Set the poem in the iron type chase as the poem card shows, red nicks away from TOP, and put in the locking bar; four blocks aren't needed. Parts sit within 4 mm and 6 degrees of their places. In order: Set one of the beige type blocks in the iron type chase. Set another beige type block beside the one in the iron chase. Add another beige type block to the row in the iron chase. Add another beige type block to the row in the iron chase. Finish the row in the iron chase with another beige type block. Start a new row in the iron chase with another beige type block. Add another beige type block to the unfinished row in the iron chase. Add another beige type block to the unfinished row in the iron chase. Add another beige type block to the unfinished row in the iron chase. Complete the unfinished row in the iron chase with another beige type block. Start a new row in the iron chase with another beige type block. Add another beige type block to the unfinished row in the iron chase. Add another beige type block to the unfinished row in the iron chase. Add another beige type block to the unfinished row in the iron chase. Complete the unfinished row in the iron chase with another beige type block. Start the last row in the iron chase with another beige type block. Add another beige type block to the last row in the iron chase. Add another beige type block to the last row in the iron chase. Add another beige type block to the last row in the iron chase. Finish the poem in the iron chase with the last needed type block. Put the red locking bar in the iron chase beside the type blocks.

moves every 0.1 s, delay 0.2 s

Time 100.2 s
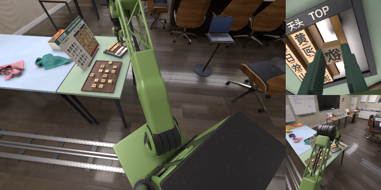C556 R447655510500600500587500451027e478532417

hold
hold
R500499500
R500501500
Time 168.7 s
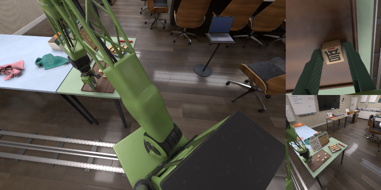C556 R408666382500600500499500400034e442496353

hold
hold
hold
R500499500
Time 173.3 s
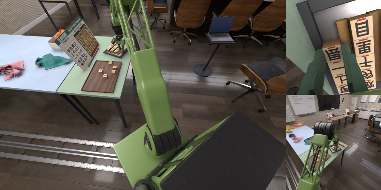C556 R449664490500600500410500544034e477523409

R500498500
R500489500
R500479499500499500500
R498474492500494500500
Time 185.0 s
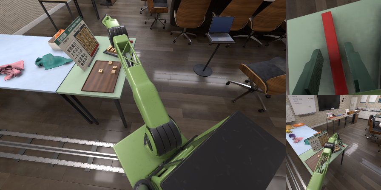C556 R456664542567574494491500400037e457600440

hold
hold
hold
hold
hold
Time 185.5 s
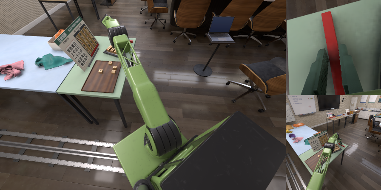C556 R456664542567574494491500400017e457600440

R500499500
R500495500
R500491500
R500486500
R500483499500501500500
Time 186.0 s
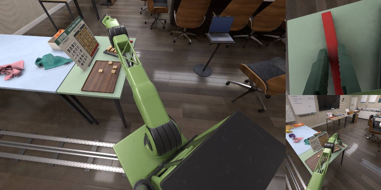C556 R456663542567574494491500400017e457599440

R499480496500502500500
R497481492500504500500
R494486484500505500500
R491493477500505500500
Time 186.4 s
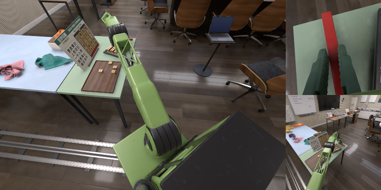C556 R456656541567574492489500401017e457595439

R487496469500505500500
R485497464500506500500
R483497460500506500500
R482497458499506501500
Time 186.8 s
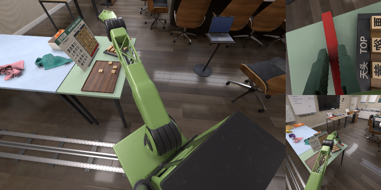C556 R451653528566574487480501402017e454579434

R482498457499506501500
R482499457500506501500
R482499457500506500500
R482499458499506500500
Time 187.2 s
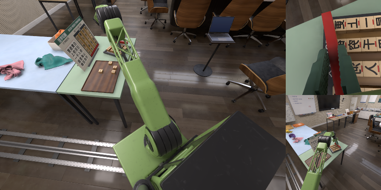C556 R444652512565574482473501404017e450564425

R482500459499506501500
R483500462500506501500
R486501468500506500500
R488502474499505500500
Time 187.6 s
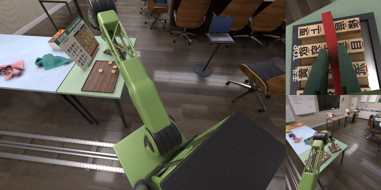C556 R436652493563574477464501407017e446553417

R492505482499505500500
R495505488500505500500
hold
R499501498
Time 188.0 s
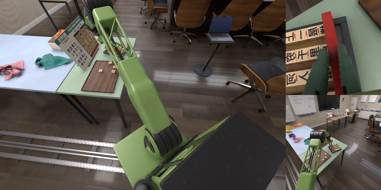C556 R432653485561574472458500409017e444551415

R500500500
hold
R500500500
R499504501500500502500
R497508502501500503500
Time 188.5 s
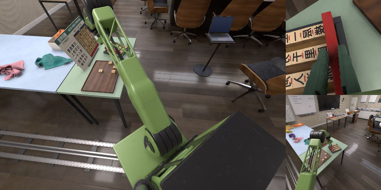C556 R432654484561574471457500410017e444551415

R498511502501500504500
R498511501501500503500
R500509500501500502500
R500507500
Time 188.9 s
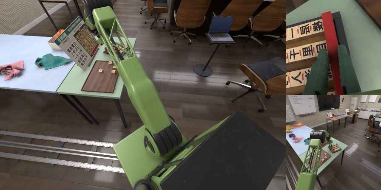C556 R431658484557577472457499410017e445551415

R502504500
R503503499
R503502499500500498500
R501502499499500497500
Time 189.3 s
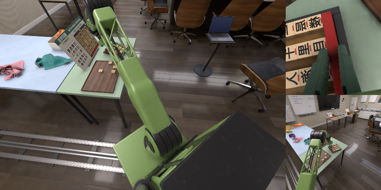C556 R431660484557578472457500410017e445551416

R500504500498500497500
R500505500498500497500
R500505500
R500504500
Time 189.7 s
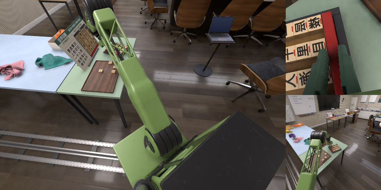C556 R431661484559575471457500410017e444555417

R500502500
hold
hold
R500502500500500500510
R500502500500500500508
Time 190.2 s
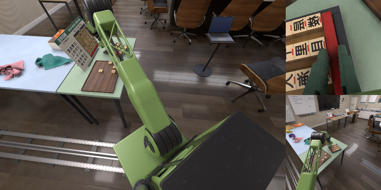C556 R431662484560574471457500410017e443556417

hold
hold
R500499500
R500493500
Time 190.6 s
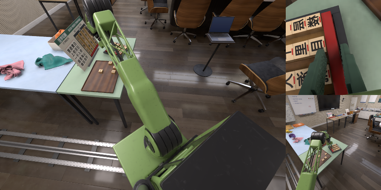C556 R431662484560574471457500410025e443556417

R498484502
R493474504
R488467505
R486462506
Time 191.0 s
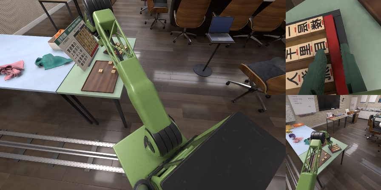C556 R430656485560574471457500410025e443553416

R487465506
R490473505
R494483503
R497492501
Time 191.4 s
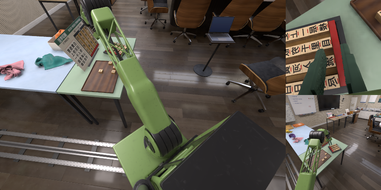C556 R424641487560575471457500410025e442551414

hold
hold
hold
hold
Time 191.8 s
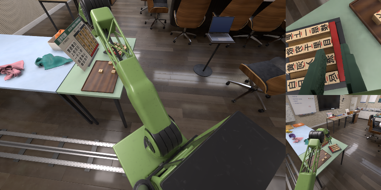C556 R424639488560574471457500410025e442551414

hold
hold
hold
hold
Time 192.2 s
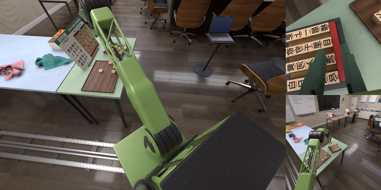C556 R424639488560574471457500410025e442551414

hold
hold
hold
hold
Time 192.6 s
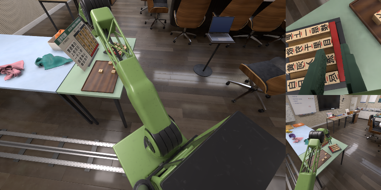C556 R424639488560574471457500410025e442551414

done
